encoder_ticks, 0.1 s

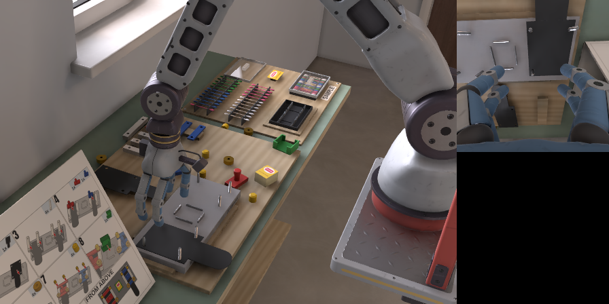R joints -15 40 118 1 22 -75, 721 129 97, 0 1 -100, 1 100 1, 86, tips 18 -51 147, 18 51 147, -18 50 147, -18 -51 147. Torso joints 462. Camera 245 1003 899, 30 -77 -56, -91 -40 6
1874,2503,3388,2059,2301,1194,86,18,-51,147,18,51,147,-18,50,147,-18,-51,147,462

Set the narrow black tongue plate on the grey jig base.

1926,2534,3302,2054,2356,1147,82,18,-48,147,18,49,147,-18,48,147,-18,-49,147,462
